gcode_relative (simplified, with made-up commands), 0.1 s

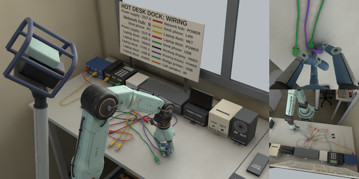R 400 -67 17, 0 -4 -100, 72 -70 3, 28, tips 0 29 102, 16 9 147, -17 9 147. Base. Camera -501 -759 1179, 59 56 -58, 65 -76 -7

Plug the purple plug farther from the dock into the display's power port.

G91 G1 X0.0 Y0.0 Z0.0 A0.0 B0.0 C0.0 S7.3
